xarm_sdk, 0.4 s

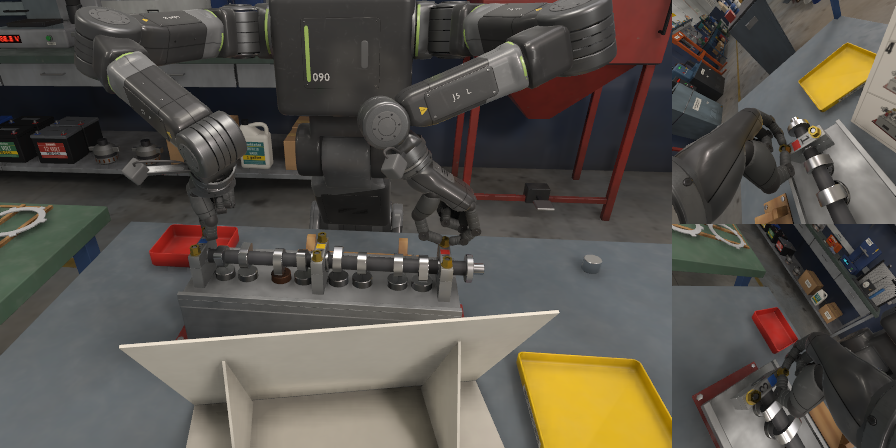R 416 -186 160, -1 0 -100, -86 -51 0, 2, tips 18 34 106, 19 57 108, 7 45 63, -10 42 56, -22 42 51. L 413 205 161, 0 0 -100, 1 -100 0, 2, tips 18 -34 106, 20 -58 108, 7 -45 63, -10 -43 56, -22 -42 51. Base. Camera 1079 128 582, -86 -13 -50, -13 99 -2
right.set_servo_cartesian([415.9, -185.9, 160.3, 179.7, 0.2, -59.6])
right.set_gripper_position(21)
right.move_thumb(18.2, 33.9, 106.2)
right.move_index(18.8, 57.4, 108.1)
right.move_middle(6.6, 45.1, 63.0)
right.move_ring(-10.1, 42.4, 56.0)
right.move_little(-21.9, 41.7, 50.7)
left.set_servo_cartesian([412.8, 205.2, 161.2, 180.0, -0.3, 0.6])
left.set_gripper_position(20)
left.move_thumb(17.5, -33.9, 105.9)
left.move_index(19.6, -57.5, 107.9)
left.move_middle(6.5, -44.8, 63.1)
left.move_ring(-9.8, -42.8, 55.8)
left.move_little(-21.6, -41.7, 50.5)
base.move(0.0, 0.0, 0.0)

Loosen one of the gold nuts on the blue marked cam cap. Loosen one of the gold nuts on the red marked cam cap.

right.set_servo_cartesian([417.2, -186.1, 160.3, 179.9, 0.1, -71.2])
right.set_gripper_position(49)
right.move_thumb(18.1, 31.1, 106.4)
right.move_index(18.6, 58.9, 108.1)
right.move_middle(6.6, 45.2, 62.9)
right.move_ring(-10.6, 41.9, 56.6)
right.move_little(-21.5, 41.7, 50.6)
left.set_servo_cartesian([413.6, 206.0, 160.4, 180.0, 0.3, -10.8])
left.set_gripper_position(43)
left.move_thumb(17.6, -31.3, 106.0)
left.move_index(19.6, -58.5, 107.9)
left.move_middle(6.5, -44.8, 63.0)
left.move_ring(-9.9, -43.0, 55.7)
left.move_little(-21.2, -41.7, 50.4)
base.move(0.1, 0.0, 0.0)
